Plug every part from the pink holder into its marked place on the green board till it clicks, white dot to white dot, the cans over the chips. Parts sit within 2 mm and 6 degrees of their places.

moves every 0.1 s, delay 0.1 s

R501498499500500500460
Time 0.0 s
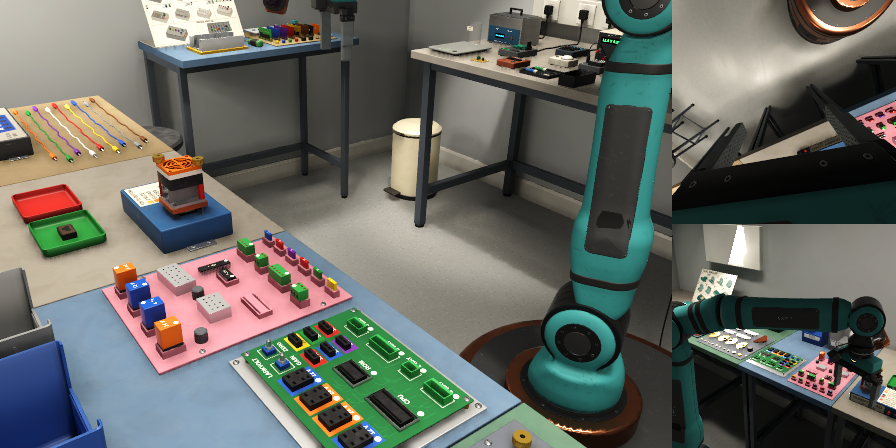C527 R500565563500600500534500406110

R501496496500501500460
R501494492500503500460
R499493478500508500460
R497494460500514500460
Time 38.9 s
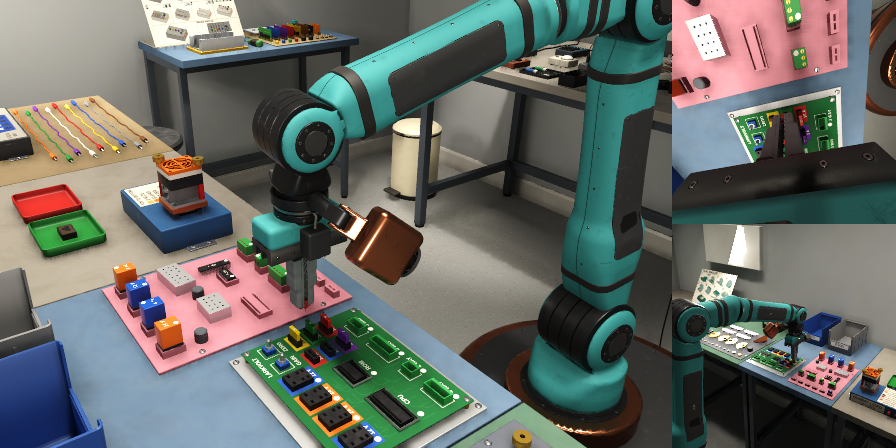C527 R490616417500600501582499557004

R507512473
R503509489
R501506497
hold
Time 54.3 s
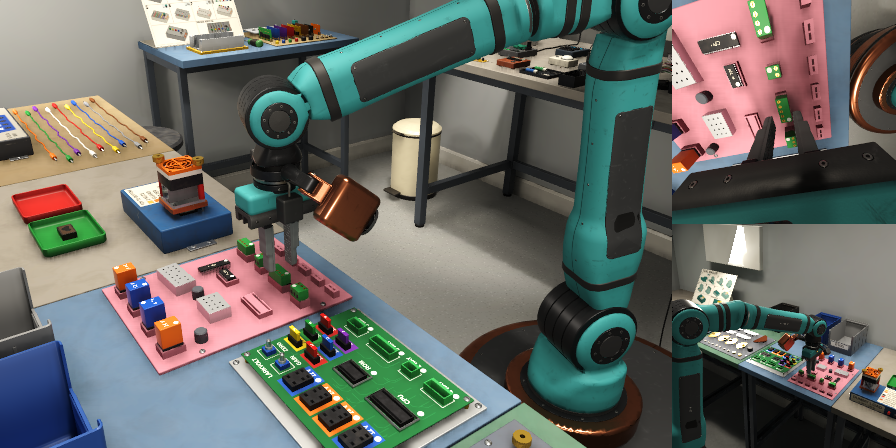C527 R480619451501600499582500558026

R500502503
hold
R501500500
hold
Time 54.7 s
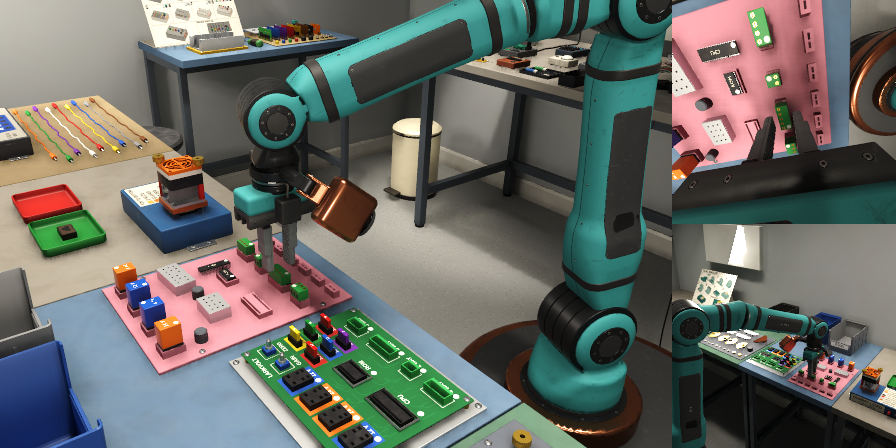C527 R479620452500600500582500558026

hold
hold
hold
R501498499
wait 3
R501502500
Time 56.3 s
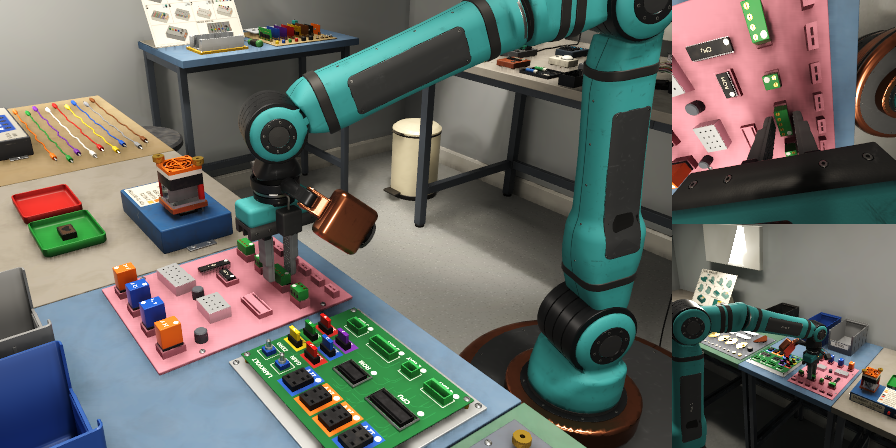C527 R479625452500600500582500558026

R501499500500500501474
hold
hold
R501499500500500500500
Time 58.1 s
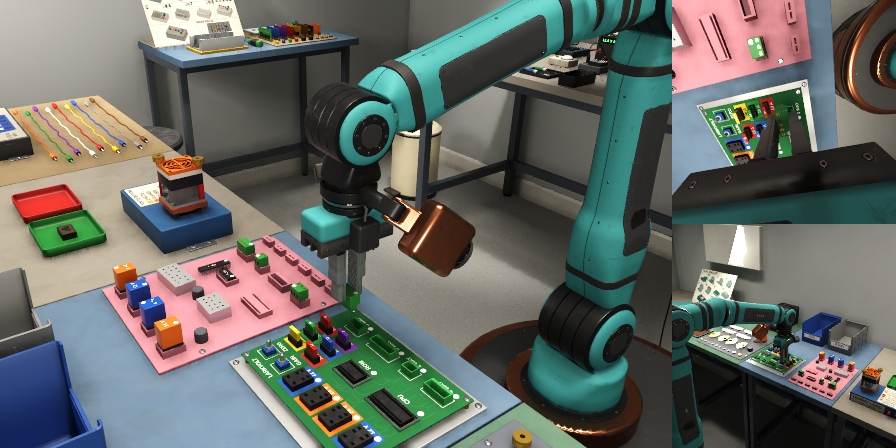C527 R506615420499600501582500558015

R530511467
R518512480
R508509492
R503506498
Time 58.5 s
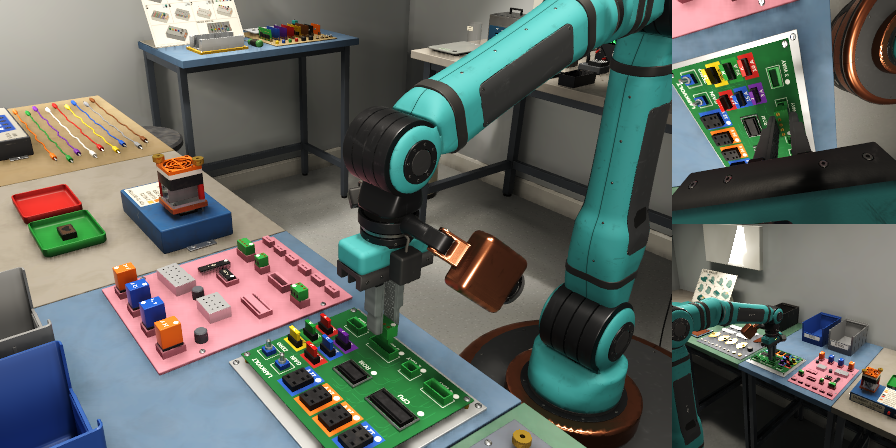C527 R516618409499600501582500558015

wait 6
R500499501
hold
hold
hold
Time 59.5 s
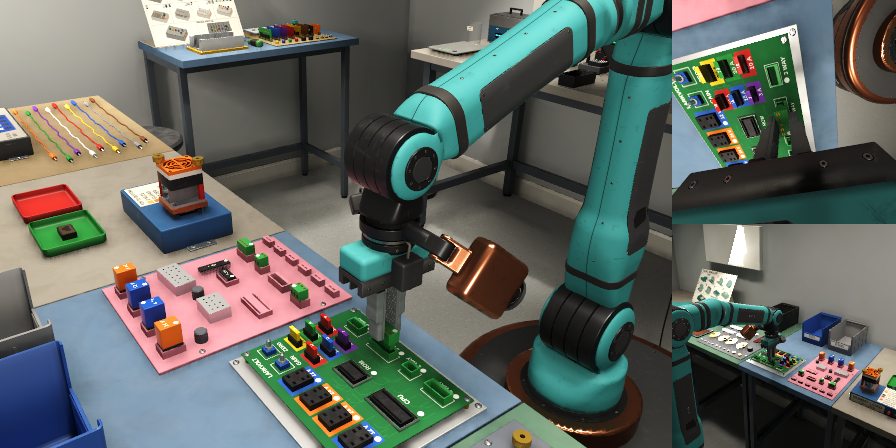C527 R516620409500600500582500558015

R501500502
R501502502
R501504502
R500507501
R500508500
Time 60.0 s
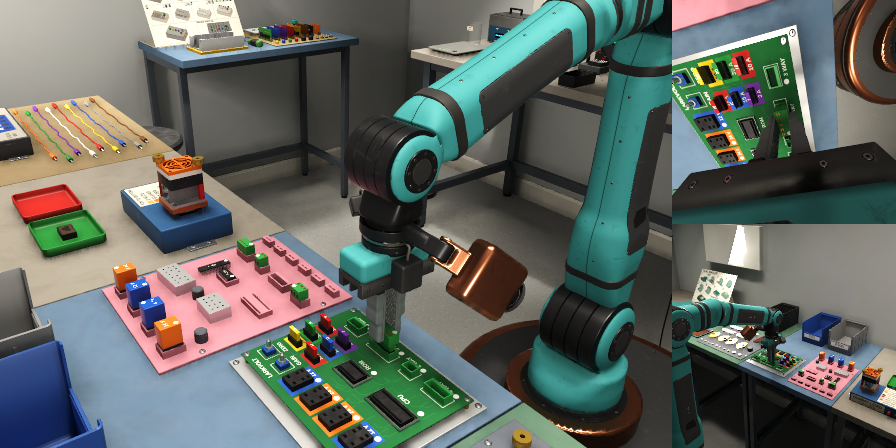C527 R516621409500600500582500558015

R500511501
R500514501
R500517501
R500518501
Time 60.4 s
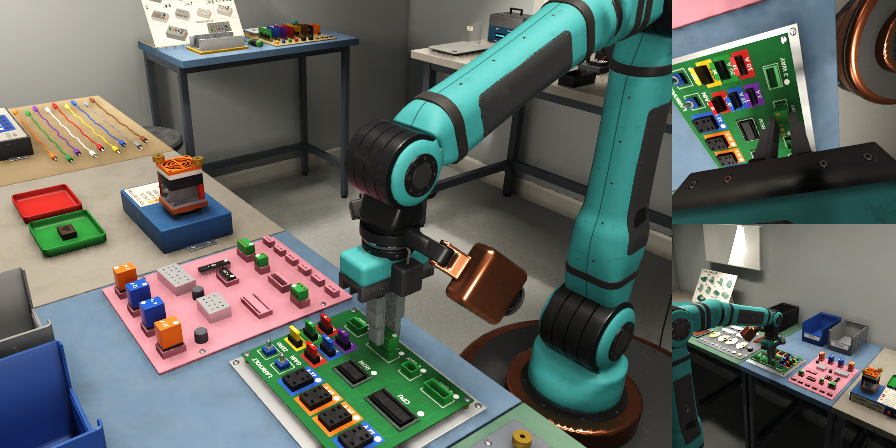C527 R516622409500600500582501558015

R500519501
R500514501
R500510501
R500504501
R500501501
R501498501
R501497501
hold
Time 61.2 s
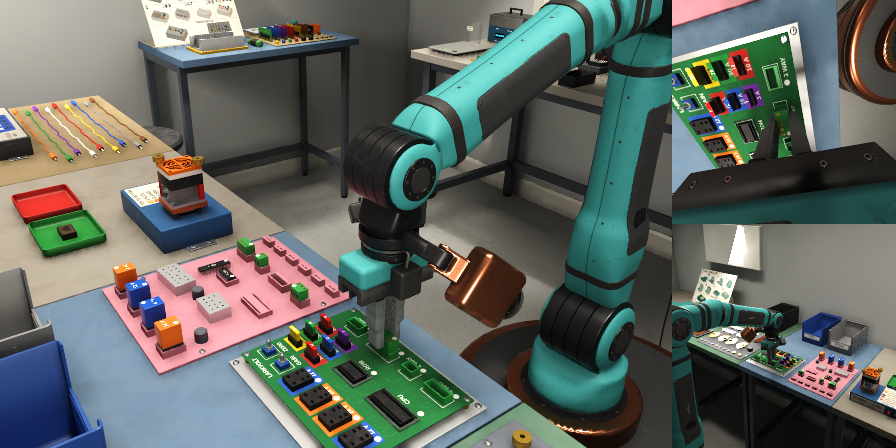C527 R516623409500600500582500558015

hold
R500497501500500500510
hold
hold
hold
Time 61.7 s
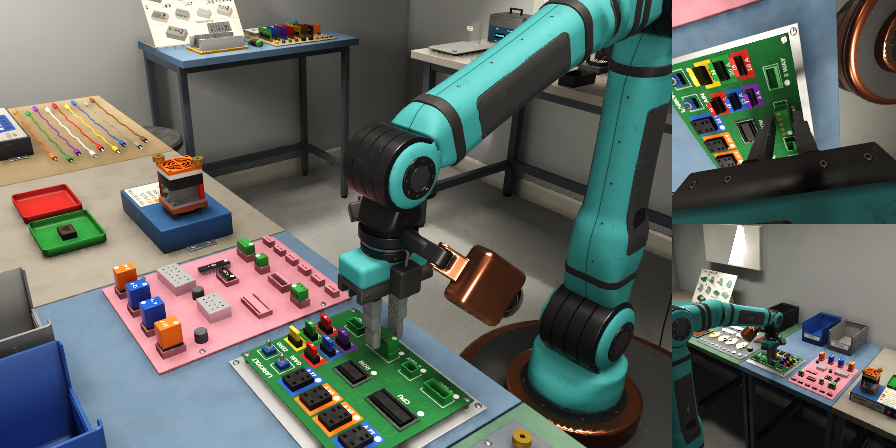C527 R516622409500600500582500558025

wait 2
R501497501
R501492501
R500486502
R494484509
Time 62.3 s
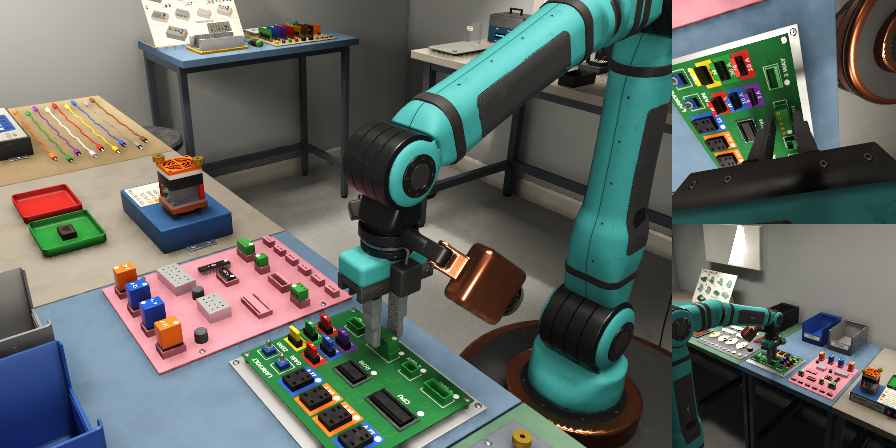C527 R516621409500600500582500558025

R486486518
R473492534
R462496548
R453498559
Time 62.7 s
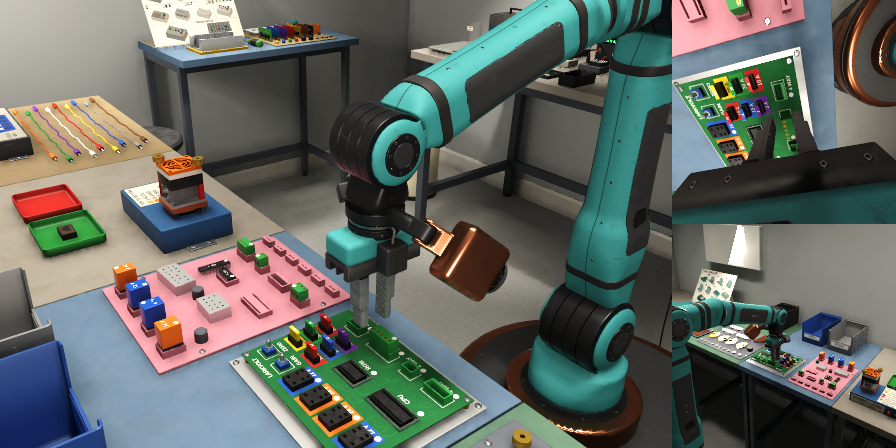C527 R511618415500600500582500558025

R449498564
R448498566
R447499567
R447499567
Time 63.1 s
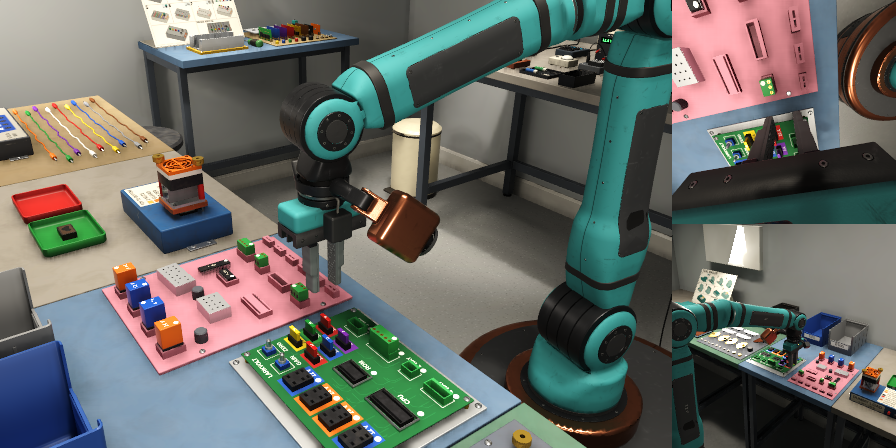C527 R494617435501600499581500558025

R447499567
R447499567
R448499566
R452502560
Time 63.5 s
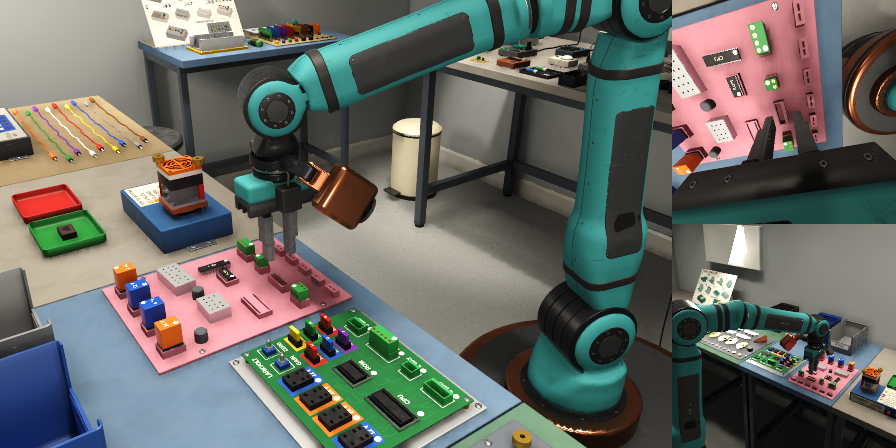C527 R477617457501600499581500558025

R459504551
R472506536
R484507521
R494506509
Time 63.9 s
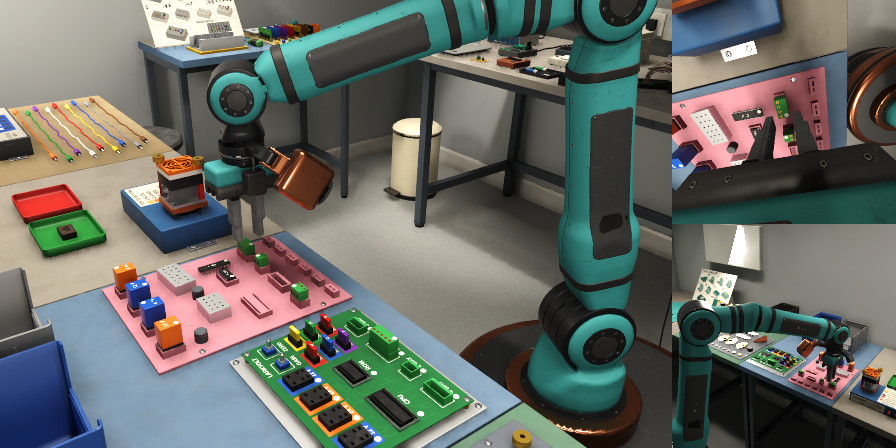C527 R465619473501600499582500558025

hold
hold
hold
hold
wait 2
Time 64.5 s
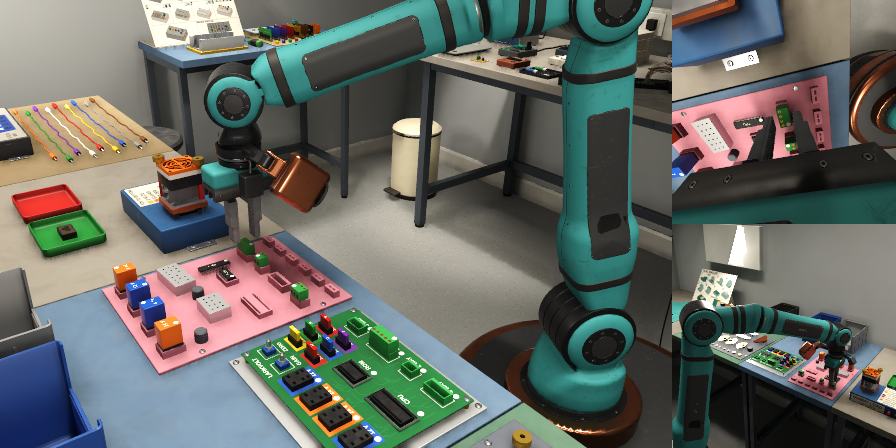C527 R464620474500600500582500558025

R501499499
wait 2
R502502499
R502505499
R502509499
R501510500
R501509500
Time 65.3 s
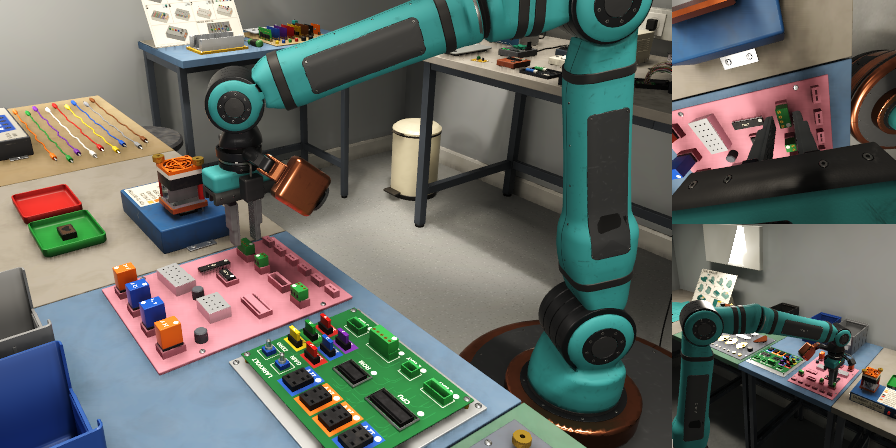C527 R464622474500600500582500558025

R501506500
R501503500
hold
hold
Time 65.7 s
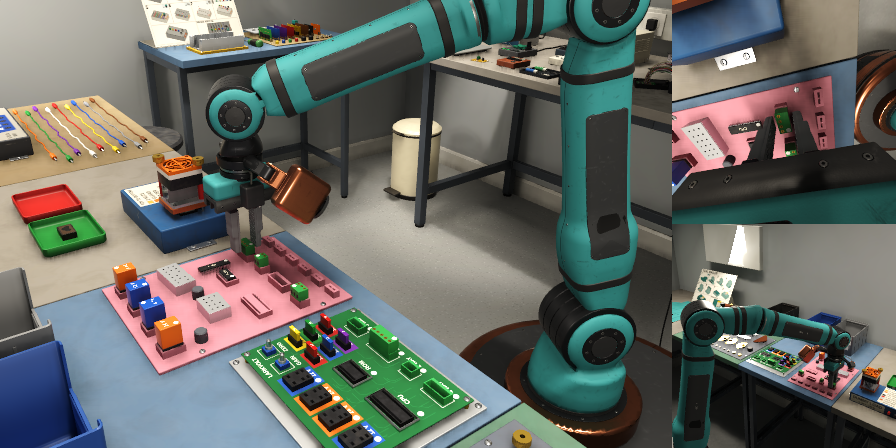C527 R464625474500600500582500558025

R501499500500500500474
hold
hold
hold
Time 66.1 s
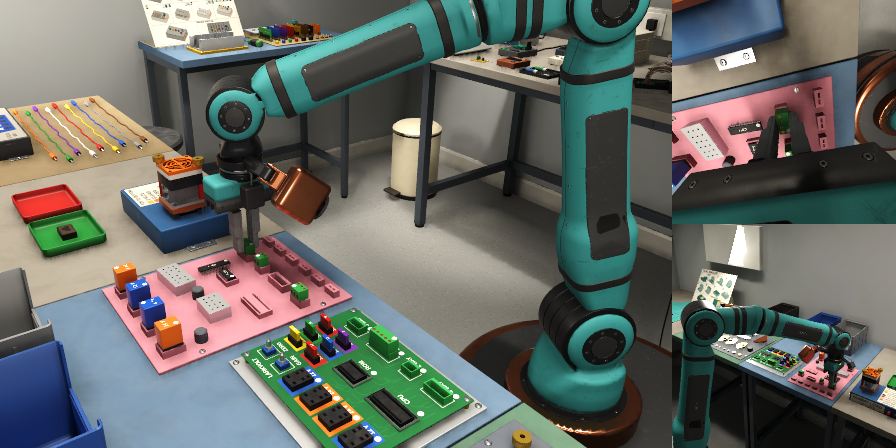C527 R464625474500600500582500558016

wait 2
R501491499
R502482498
R508471491
R516465481
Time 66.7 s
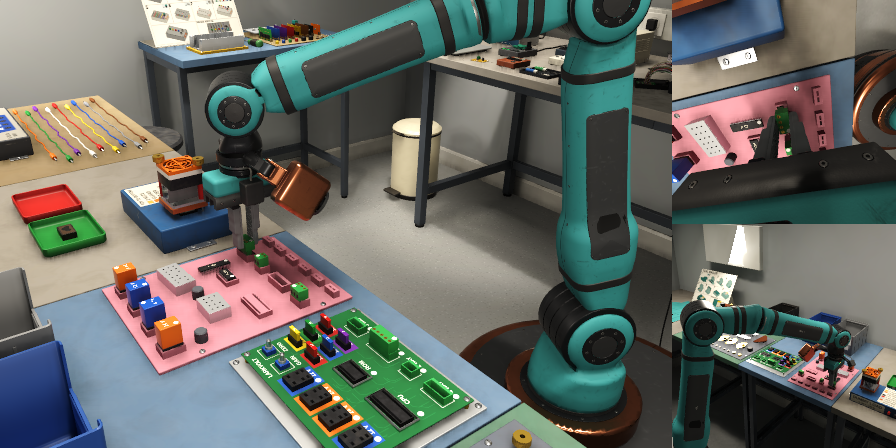C527 R464622473500600500582500558015

R528472465
R539482452
R547493442
R551497438
